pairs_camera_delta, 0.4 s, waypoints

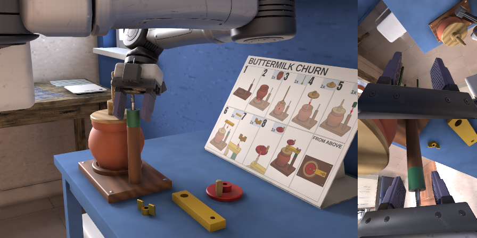R -97 -12 815, -13 96 -24, 96 7 -25, 50. L -93 -301 1015, 0 97 25, -27 25 -93, 56. Camera 373, 0 -97 -25

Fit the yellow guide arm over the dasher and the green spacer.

R: position x=+2 y=-34 z=-24 rotation rx=+1.1 ry=-1.4 rz=-0.4 grip=-3 | L: position x=+0 y=+0 z=+0
